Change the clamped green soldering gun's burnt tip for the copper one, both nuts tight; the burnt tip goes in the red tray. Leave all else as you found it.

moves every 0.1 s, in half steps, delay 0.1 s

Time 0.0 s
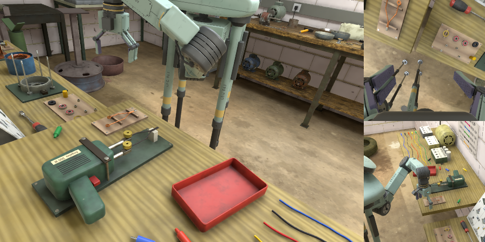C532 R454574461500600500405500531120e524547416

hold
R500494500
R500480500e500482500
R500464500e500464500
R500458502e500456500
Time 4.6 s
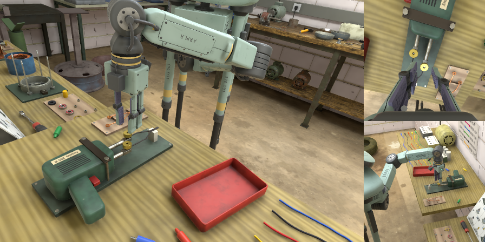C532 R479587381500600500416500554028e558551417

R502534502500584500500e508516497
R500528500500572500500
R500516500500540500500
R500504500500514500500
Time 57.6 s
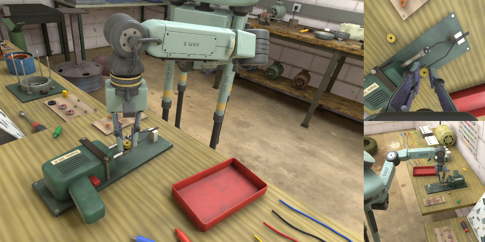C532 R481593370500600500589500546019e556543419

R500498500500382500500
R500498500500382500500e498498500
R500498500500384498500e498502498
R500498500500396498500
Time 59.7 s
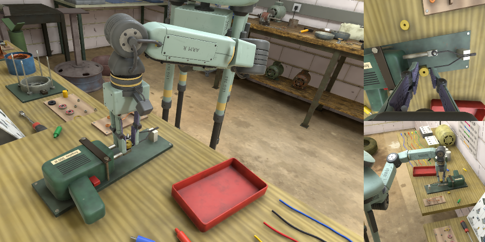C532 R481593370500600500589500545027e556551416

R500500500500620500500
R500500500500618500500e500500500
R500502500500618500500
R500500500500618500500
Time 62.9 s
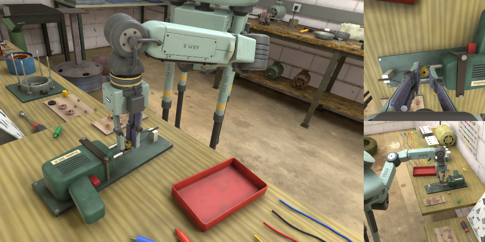C532 R481593370500600500440500420019e556544419

R502500500500380500500e500494502
R502500500500380500500
R502500500500382500500e500504498
R502500500500382500500
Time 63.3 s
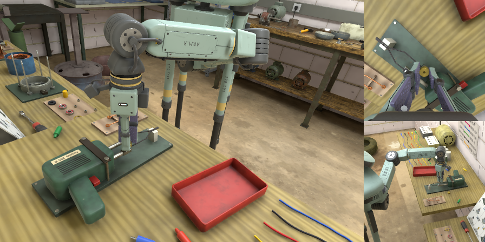C532 R481593370500600500525500403019e556543419

R502500500502382500500e498506496
R502500500500380500500e500504498
R500500500500382500500e500496502
R500500500500380500500e500500500
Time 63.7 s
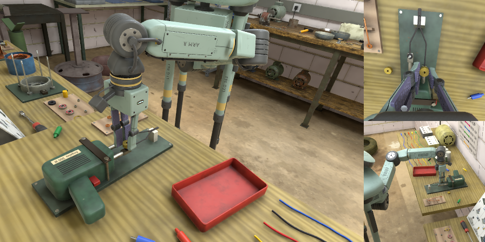C532 R481593370500600500591500460019e556543419

R500500500500382500500
R500500500500380500500e500504498
R500500500500380500500
R500500500500384500500e502506498
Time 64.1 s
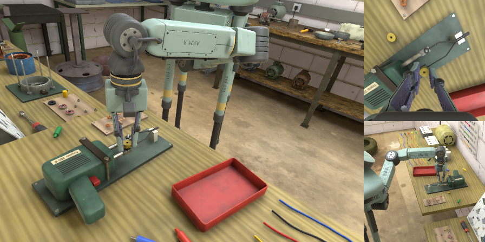C532 R481592370500600500589500546019e556543419

R500498500500384500500e502506498
R500498500500382500500
R500498500500382500500
R500498500500394500500e496484506
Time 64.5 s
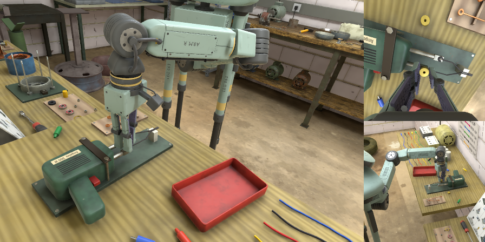C532 R481592370500600500521500598019e555541420

R500498500500412500500e500506498
R500500500500444500500
R500500500500474500510
R500500500500492500507
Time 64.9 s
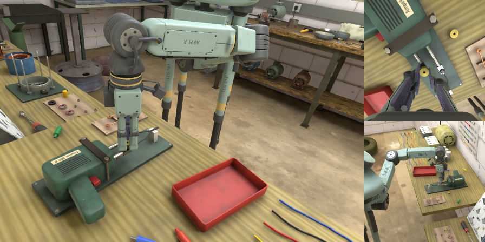C532 R481592370500600500467500594019e555541420

hold
hold
hold
hold
R500500500500534500500
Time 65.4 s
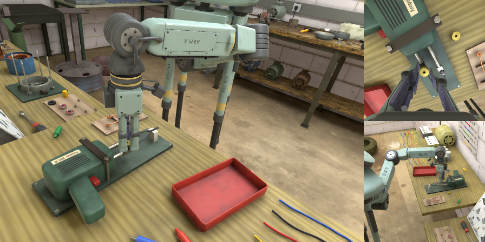C532 R481592370500600500466500594026e555541420

R500500500500572500500
R500500500500598500500
R500500500500610500500
R500500500500616500500
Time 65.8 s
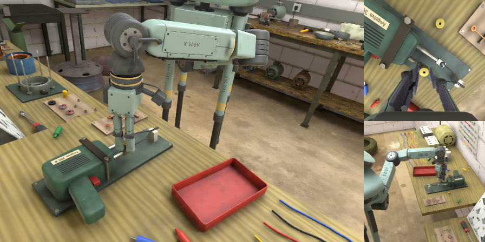C532 R481592370500600500531500595026e556545418

R500500500500620500500e501530488
R500500500500618500500
R500500500500620500500
R500500500500616500500
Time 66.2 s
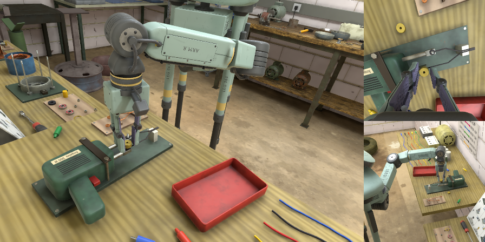C532 R481592370500600500594500534026e556551416

R500500500500618500500
R500500498500620500500e500500500
R500500498500618500500
R502500500500616500500
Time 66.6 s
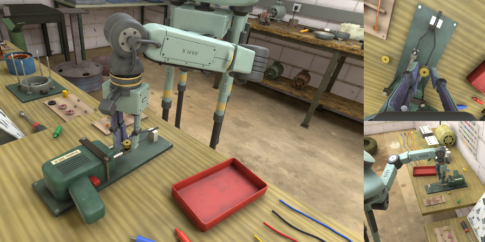C532 R481592369500600500586500449026e556553415

R500502500500618500500e502494504
R500500500500620500500
R500498500500620500500
R500500500500616500500e502496502
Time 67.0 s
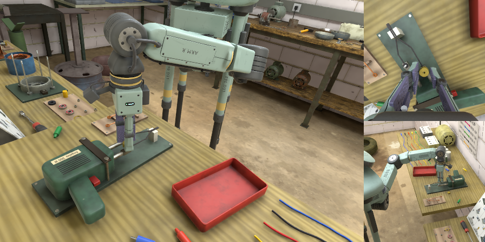C532 R481592370500600500513500401026e556554415

R500500500500618500500e500486504
R500498500500618500500
R498502500500618500500e498502498
R498502500500618500500e500494502
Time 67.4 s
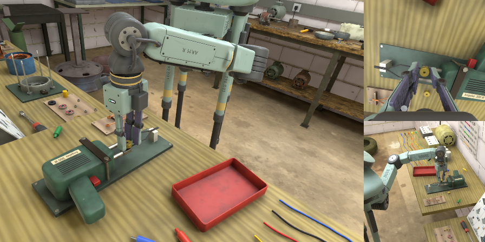C532 R481592369500600500431500427026e556553415

R500498500500618500500
R500500500502620500500e498504498
R500502500502620500500e500494502
R500500500500620500500
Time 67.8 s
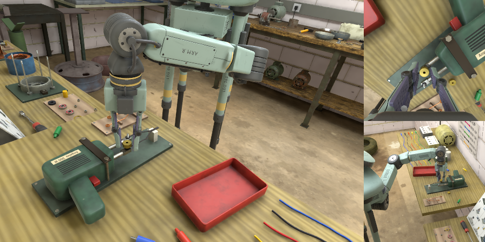C532 R481592369500600500400500509026e556552415

R502498502500614500500
R500500500500604500500
R498500500500586500486
R500500500500554500500
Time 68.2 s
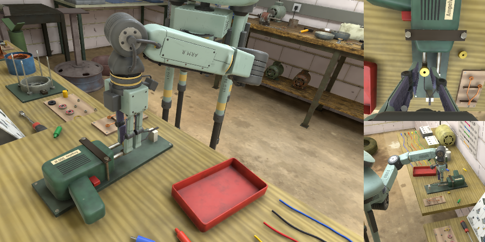C532 R481592370500600500435500576025e555556414

R500500500500518500500
R500500500500470500500
R500500500500428500500
R500500500500404500500
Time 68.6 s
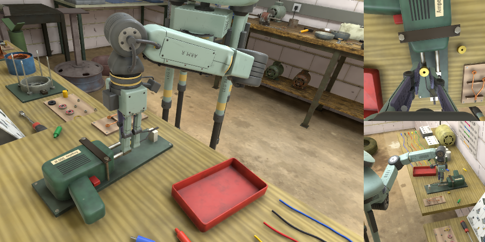C532 R481592370500600500423500564019e556555415

R500500500500388500500
R500500500500382500500
R500500500500384500500
R500500500500382500500
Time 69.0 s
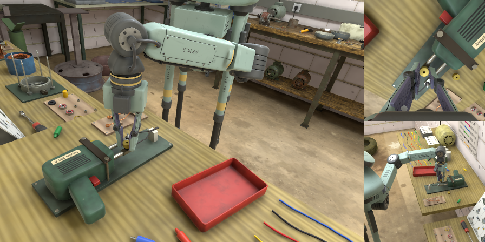C532 R481592370500600500402500482019e556551416

R500500500500382500500e499468512
R500500500500380500500
R500500500500384500500
R500500500500382500500
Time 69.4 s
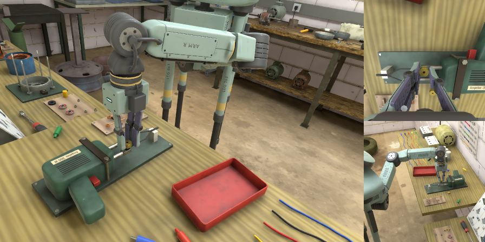C532 R481592369500600500451500413019e556544419

R502500500500380500500e500496500
R502500500500380500500
R500500498500380500500e500506498
R500500500500380500500
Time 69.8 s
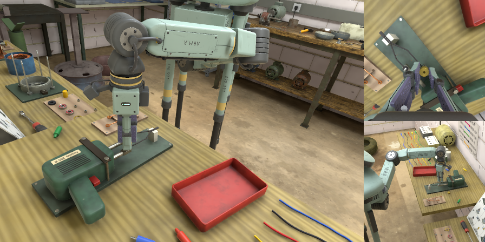C532 R481592369500600500538500408019e556543419

R500500500500382500500e500496502
R500500500500382500500e500504498
R500500500500382500500
R500500500500380500500e500504498
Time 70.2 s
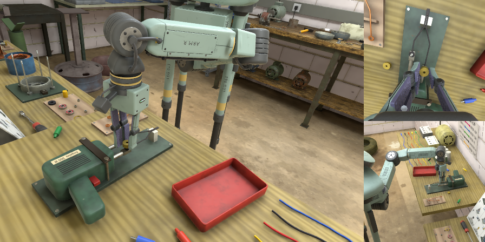C532 R481592369500600500596500471019e555542419

R500500500500380500500
R500500500500382500500e502506498
R500498500500382500500e500504498
R500500500500380500500
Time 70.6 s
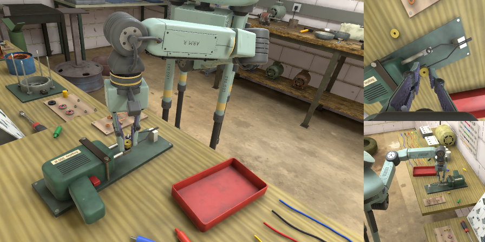C532 R481592370500600500582500557019e556543419

R500496500500382500500e500500500
R500496500500382500500
R500498500500386500500
R500496500500396500500
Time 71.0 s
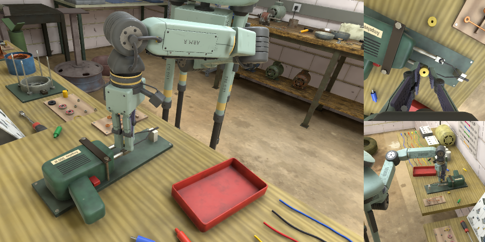C532 R481592370500600500508500600019e555541420

R500496500500410500500
R500498500500448500500
R500498500500482500500
hold
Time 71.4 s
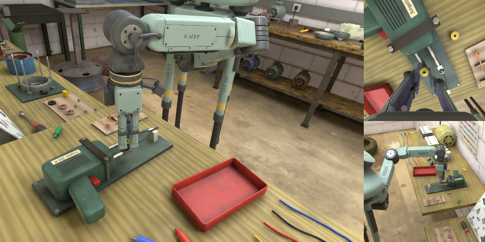C532 R481591370500600500465500594019e554537422

hold
R500496500
R500492500500504500500
R506484498500522500500e502508496
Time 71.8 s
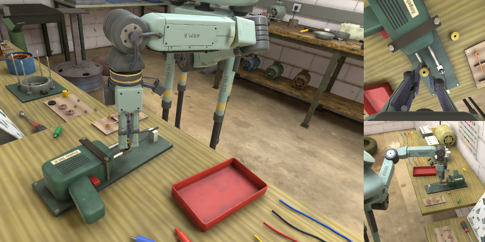C532 R481590370500600500466500594019e554536422

R511480491500546500500
R523482482500576500500
R532488477500600500500
R538494475500612500500
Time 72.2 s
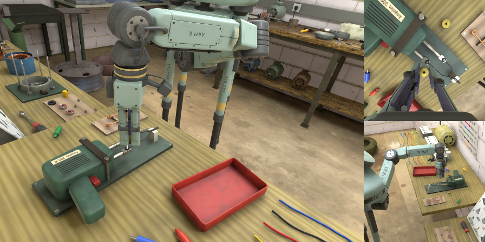C532 R486586366500600500520500598019e556541420

R536500475500610500500
R534508475500612500500
R532516477498612500500
R525528484498612500500
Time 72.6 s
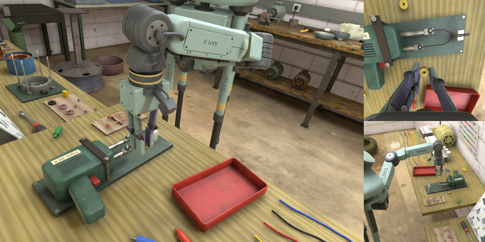C532 R493588361500600500586500551019e560547419

R515536489500612500500
R508542493500612498500
R504544498498610498500
R502546500498602500500
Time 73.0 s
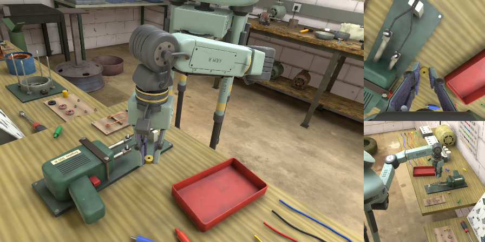C532 R496597359501600500595499470019e562555417

R500542500500584500500
R500534500502550500500
R500524500
R500512500
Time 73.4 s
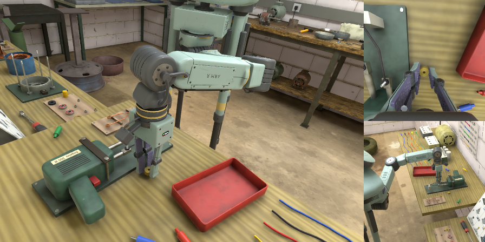C532 R496604359500600500576500435019e563560416

hold
R500502500500500500500
hold
R500502500500500500510
R500502500500500500509
hold
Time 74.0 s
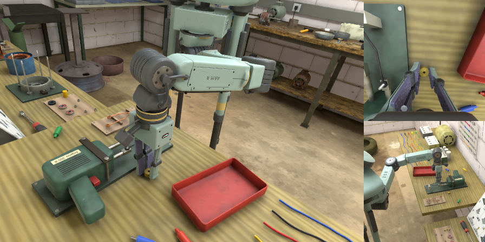C532 R496605359500600500576500434021e563560417

hold
hold
hold
R498478500e498482504
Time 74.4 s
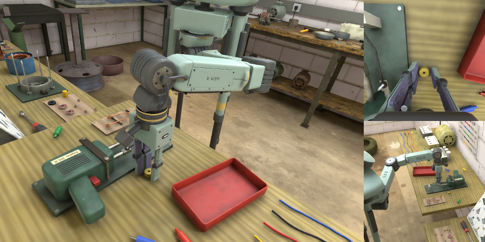C532 R496605359500600500576500435028e563560417

R498454502500500500520e495458508
R498430506e491448511
R495418516
R484442549
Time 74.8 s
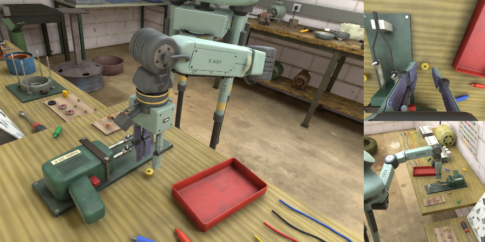C532 R495591361500600500576500435043e562551418

R472474582
R471494590
R472506584
R481522562
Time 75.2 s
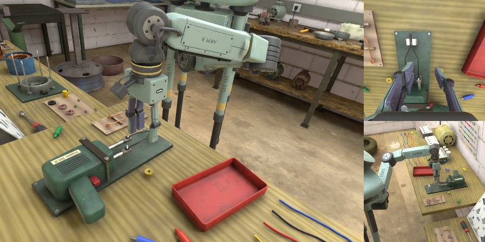C532 R489588379501600499576499434048e566547422

R489534537
R495534516
R498528506
R500516502
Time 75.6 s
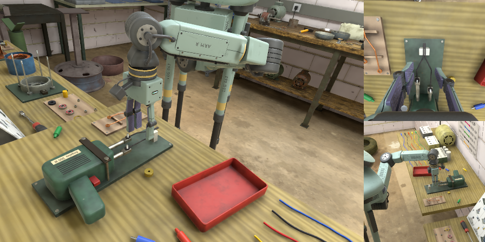C532 R488595384500600500576500435048e568550422

hold
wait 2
R500500500500500500483
hold
hold
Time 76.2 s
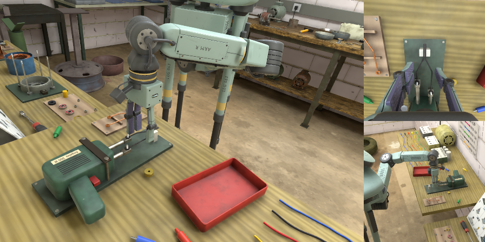C532 R488595384500600500576500435047e568550422

hold
hold
hold
hold
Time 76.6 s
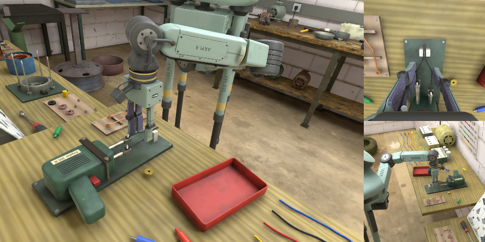C532 R488595384500600500576500435038e568550422

hold
hold
hold
R500494500
R500488498
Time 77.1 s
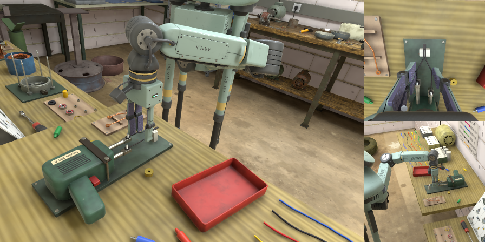C532 R488595384500600500576500435037e568550422

R500486498
R500484500
R504474498
R512464493
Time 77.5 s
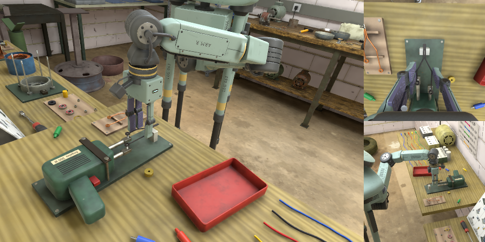C532 R488591384500600500576500435037e567548423

R534466477500504502500
R559474459500508500500
R576488448500510500500
R584496443500512500500
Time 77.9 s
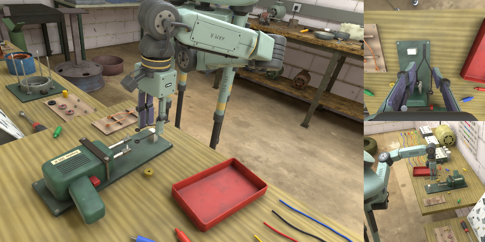C532 R499585376500600500572500431037e571548425

R586500443500512500500
R586500443498512498500
R586500443498512498500
R584500443500512498500
